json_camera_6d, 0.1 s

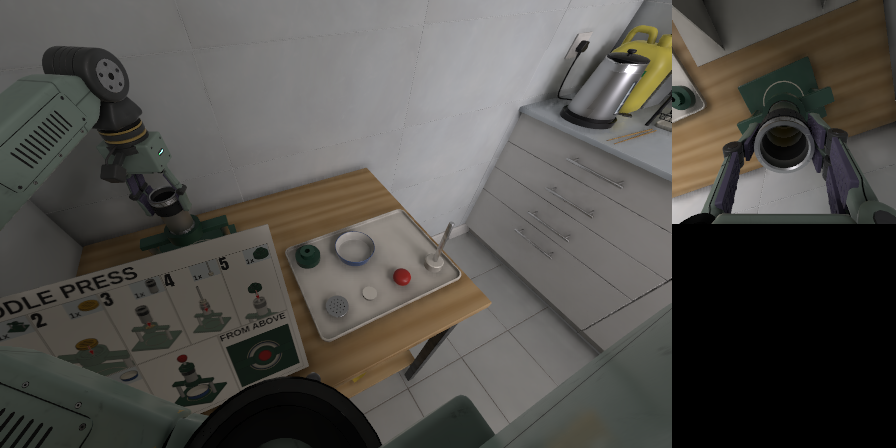R -353 -44 556, 0 69 73, -100 3 -3, 58. Base. Head -26 47. Camera 576, 0 -69 -73
{"arm": {"position": [-0.353, -0.044, 0.556], "rotation": [0.038, 0.726, -0.687, -0.999, 0.026, -0.028], "gripper": 0.058}, "base": [0.000, 0.000, 0.000], "head": [-0.462, 0.816]}

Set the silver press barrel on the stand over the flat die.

{"arm": {"position": [-0.353, -0.044, 0.556], "rotation": [0.033, 0.724, -0.689, -0.999, 0.023, -0.025], "gripper": 0.048}, "base": [0.000, 0.000, 0.000], "head": [-0.459, 0.815]}
